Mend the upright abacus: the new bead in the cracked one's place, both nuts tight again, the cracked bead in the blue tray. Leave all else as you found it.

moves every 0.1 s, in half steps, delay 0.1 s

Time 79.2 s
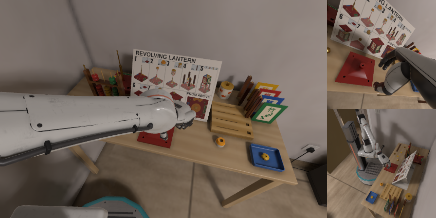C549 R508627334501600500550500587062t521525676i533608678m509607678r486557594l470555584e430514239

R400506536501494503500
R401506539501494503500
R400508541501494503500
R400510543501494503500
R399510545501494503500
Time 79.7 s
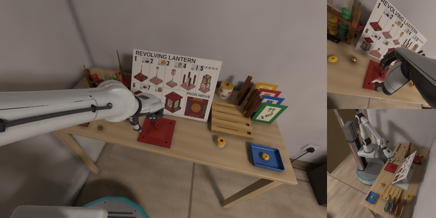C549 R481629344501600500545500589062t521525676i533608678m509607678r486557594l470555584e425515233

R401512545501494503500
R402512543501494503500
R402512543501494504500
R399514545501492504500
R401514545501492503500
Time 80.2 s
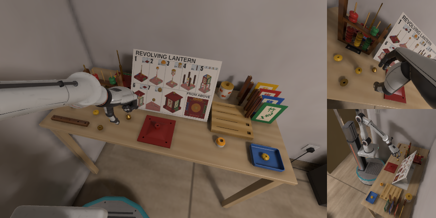C549 R451632357501600499539500592062t521525676i533608678m509607678r486557594l470555584e428514238

R402512543501494503500
R402512542501494503500
R407512541501494503500
R411512540501494503500
R431518530501494503500
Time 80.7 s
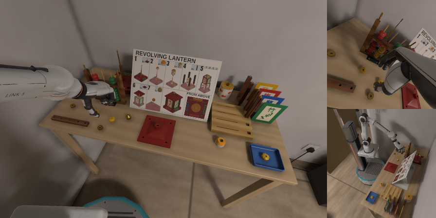C549 R425636368501600499534500594062t521525676i533608678m509607678r486557594l470555584e426515250

R446524522
R471524512
R488522504
R498512499
hold
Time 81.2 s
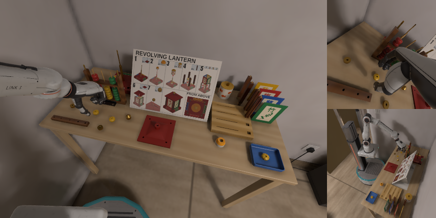C549 R415642372501600499532501595062t521525676i533608678m509607678r486557594l470555584e424517257

R503498499
hold
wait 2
R503498499
R504498499
hold
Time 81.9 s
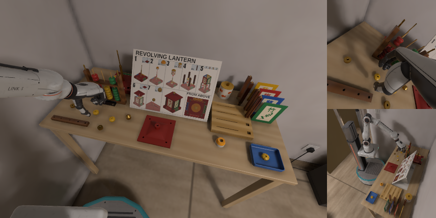C549 R415642372500600500532500595062t521525676i533608678m509607678r486557594l470555584e424517257

hold
hold
R501500496t500505500i500495500m500495500
R502502492500498500500t500510500i500490500m500489500
R504504489t500511500i500489500
R502508492i500496500m500496500
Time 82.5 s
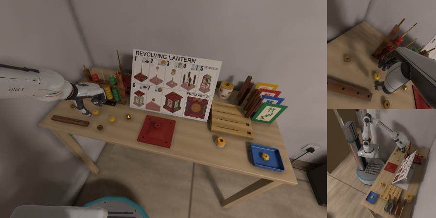C549 R415643371500600500531500595044t521533676i533599678m509598678r486557594l470555584e424517256

R501510496t500501500i500497500m500498500
R501510498t500501500
R501508498t500498500i501500500m500499500
R500510500t501505499i500498499m500497499r500500498l500500498
R500510500t500502500i500499500m500499500r500500499l501500500
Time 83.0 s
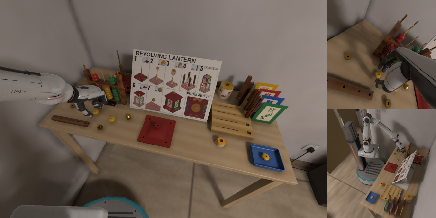C549 R415646371500600500531500595039t521536676i534597678m509596677r486557594l470555584e424517258

R503510499t501505500i499498500m500498500r500500499l500500499
R503510499t501510499i499495500m500496499r500501496l500501497
R501510498t500499500i500501500m500500501r500500501l500500501
R501510498t499496501i501502501m500502501
R501510498
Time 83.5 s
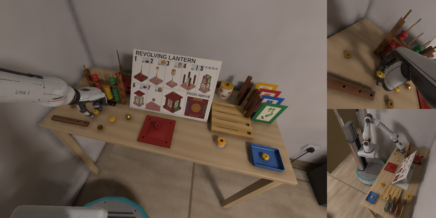C549 R416649371500600500531500595031t522541675i533594677m509594678r486557593l470555584e424518260

R501498498t499495501m500502500
Rt499495501m500502500
R501500498i500502500m500501500
Ri500501500
hold
Rt500499501
Rt500502501i500496500m500497500
Rt500508500i500491500m500491500
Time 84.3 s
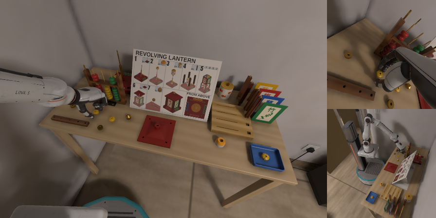C549 R415648371500600500531500595036t521538677i534595678m509595678r486557594l470555585e424518260

R503502499t500512500i500488500m500488500
Rt501507498i500497499m500498499r500500499
Rt501514497i499495498m500496498r500501496l501501497
R503504499t502520494i498493497m500494497r500500496l501501496
Ri498491498m500492497r500500496
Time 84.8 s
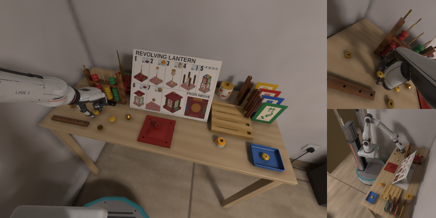C549 R415648371500600499531501595020t521546676i534587677m509588677r486557591l470556582e424518260

Rm499492497r500500496l501501496
Rr500500496
R502496501r500501496l501501497
R502480501r500501496l500501497
R503458499
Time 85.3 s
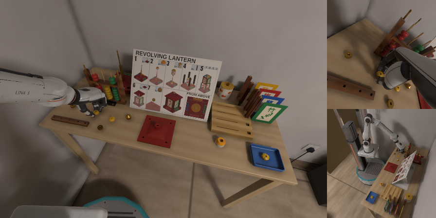C549 R416647371500600499531501595018t522547676i533586678m508587677r486558585l470558577e424517259

R504434489502494501500t500516495r500501496l500501497
R506420481500490500500
R509410473500486500500r499501497l500501497
R511406474498482499500
R513400479498478499500r499502498
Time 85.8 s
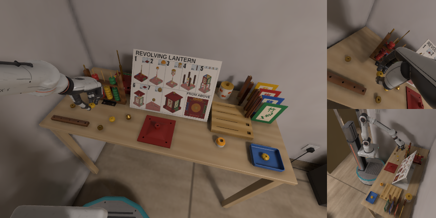C549 R417628367500600501523499597018t521547676i533585678m508588677r486559581l469559573e426515246

R511398491497478501500
R512396508497478501500
R513400525497478501500
R515408543497478501500
R517416556498478499500
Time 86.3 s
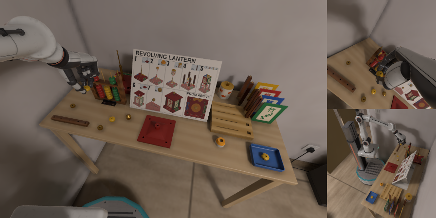C549 R420599371500600500500500600018t521547676i533585678m508588677r486560579l469559572e427514236

R521430570500478500500
R525446578499478502500
R530476581499480502500
R531506578502482501500
R525530559502488501500t499515496m501491496r500501500
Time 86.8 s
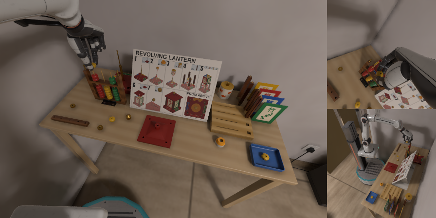C549 R427589391501600499480501598017t521548676i533585678m508588677r486560579l469559572e429517257

R515538537502494501500
R508532515504498501500
R503524503
hold
R501504498
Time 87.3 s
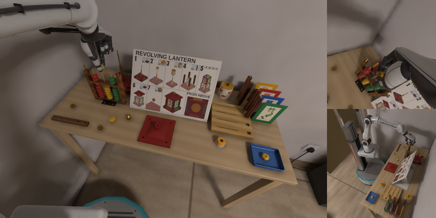C549 R429596397500600499477500597018t520547676i533585678m509588677r486561580l469559572e431519264

R501498498
hold
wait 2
R499498497
hold
hold
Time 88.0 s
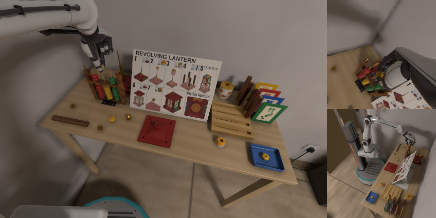C549 R429596397500600500477500597018t520547676i534585678m509588677r486561580l469559572e431519263

hold
R499498496t502516495
R498500493
R498502493
R499506496
R499506497
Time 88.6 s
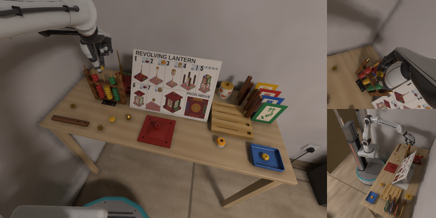C549 R428597396500600500477500597018t520547676i534585678m509588677r486561580l469559572e430518263

R501508498
R501508498
R501508498
R501504498
hold
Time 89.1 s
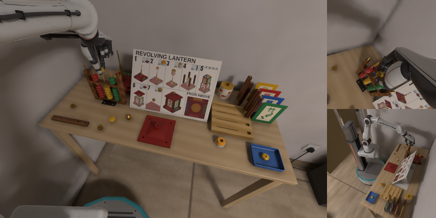C549 R428600396500600500477500597018t520547676i534585678m509588677r486561580l469559572e430518263

hold
R501512498
R501526498
R501538498
R499538497
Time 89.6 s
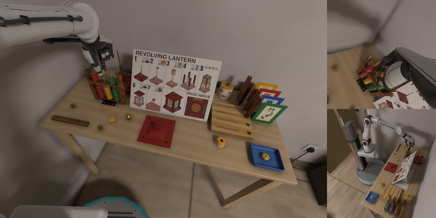C549 R428605396500600500477500597018t520547676i534585678m509588677r486561580l469559572e431519264

R501536498
R501534498
R501528496
R499520496
R501508498
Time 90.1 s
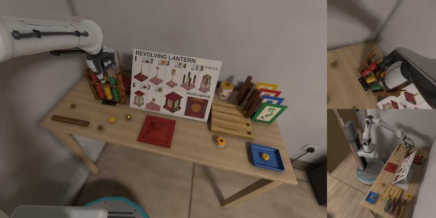C549 R428614396500600500478500597018t520547676i534585678m509588677r486561580l469559572e431519266

hold
Rt503516495i499493497
hold
Rt502512497i499495498m500493498
R499498497500498500500t500504499i499498500m500498499
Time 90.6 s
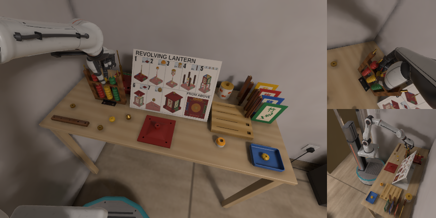C549 R428614396500600500478500597018t521547676i534586677m509588677r486561580l469559572e431520266

Rt499499500i499500501m500501500
Rt499499500i499501500m500501500
Rt500498500i500502500m500501500
Rt500498500i500503500m500502500
R501494498t500494500i500507500m500506500r500499502l500499502
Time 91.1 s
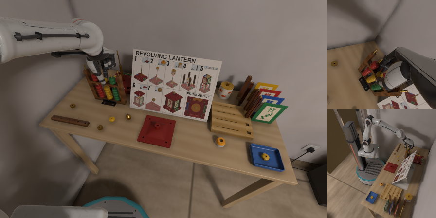C549 R428614396500600500477500597024t520544676i534588678m509591678r486561580l469559572e431520266

R501480498t501489500i500512500m500513500r500498506
R501464498t501485500i500515500m500516500r500498505l501497507
R503446499t501487500i500513500m500512500r500498509l501499504
R501436498m500505500l501498507
R501432496r500499507l501499506
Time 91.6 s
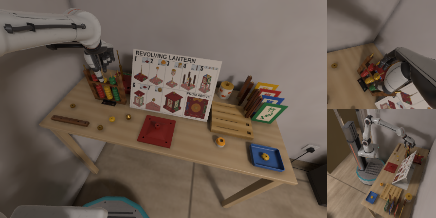C549 R428605396500600500477500597058t521528677i534606678m509608678r486558588l469557578e431519265

R501438496r500500503
R501448498r500500502
R501458496r500500501l500500501
R506472481
R511482461500498500500
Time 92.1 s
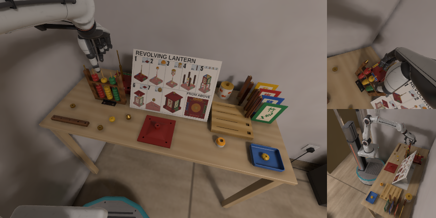C549 R429591394500600500477500597061t521526677i534607678m509608678r486557594l470556584e430518261

R517490436500496500500
R521494418500496500500
R517514411498494499500
R513536410498492499500
R512560424497494501500
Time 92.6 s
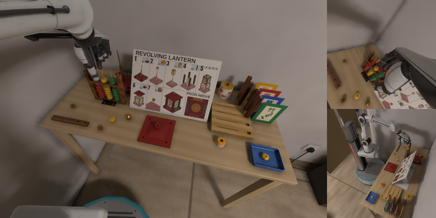C549 R433593374500600501472499596061t521526677i534607678m509608678r486557594l469556584e428515242

R512576439497494501500
R511590455496494501500
R512592470498494499500
R514596482498494499500
R514596488498494499500
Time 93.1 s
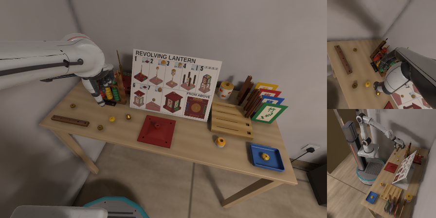C549 R436617363500600500467500594061t521526677i534607678m509608678r486557594l469556584e428514240

R515592492500494500500
R512584496500494500500
R509570497
R506554496
R503538497
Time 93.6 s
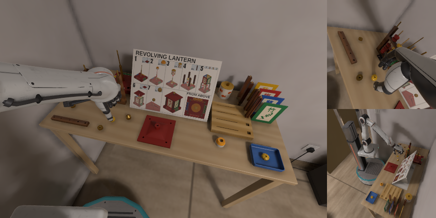C549 R439638361500600499463501593061t521526677i534607678m509608678r486557594l469556584e432516251

R501526498
R501512498
hold
hold
hold
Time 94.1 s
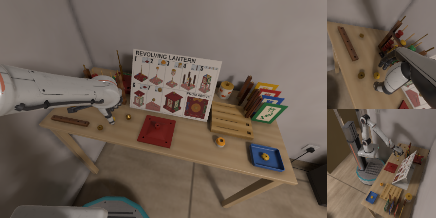C549 R439642361500600500463500593061t521526677i534607678m509608678r486557594l469556584e433516253

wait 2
R500498500
R499498502
R499500502500498500500
hold
R501498498
hold
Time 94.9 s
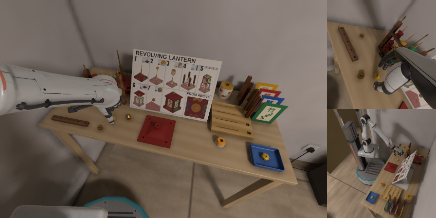C549 R439642362500600500462500593061t521526677i534607678m509608678r486557594l469556584e433516254

R501506496t500506500i500494500m500495500
R501518496502502501500t500511500i500489500m500489500
R501526496t500512500i500488500m500488500
R501524498t500510500i500488500m500488500
R501518498t500510500i500488500m500488500
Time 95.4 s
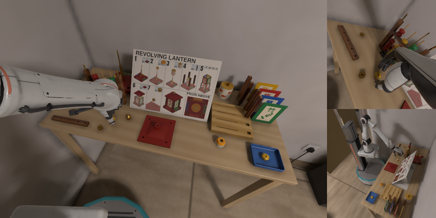C549 R439645361500600500463500593041t521535677i534597678m509598678r486557594l469556584e433517255

R501508498t500510500i500489500m500489500
R501502498t500509500i500494500m500495500
Rt500500499i500499500m500500499
Rt501506497i499496498m500497498r500500498l501500499
Rt501513496i498493497m500493497r500500496l501501496
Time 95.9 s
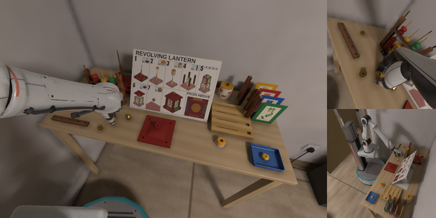C549 R439648361500600500463500593022t521544677i534586679m509587678r486557594l470556584e434517257

Rt502517495i498491497m500492497r500500496
Rr500500496l501501496
Rt501517495i499491497m499492497r500500496l501501497
R500488500r500500496l501501497
R500470500r500501496l500501497
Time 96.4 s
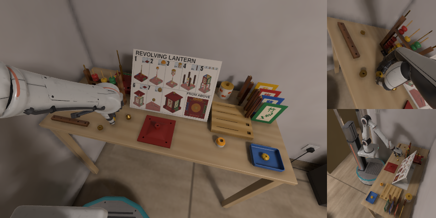C549 R439648361500600500463500593018t521545676i534585678m508585677r486557587l470557578e434517256

R496446499r500501496l500500497
R488430498m500494498r500501496l500501497
R481418500500502500500
R474408502500506500500r499501497l500501497
R471402505498506499500
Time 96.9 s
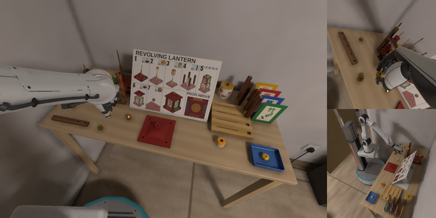C549 R436631361500600501464499593018t521545676i535585678m508585677r486558582l470559574e429515244

R470400509498506499500
R474402517497506501500r500502499
R477402526499506502500
R481404538500506500500
R486410548500506500500
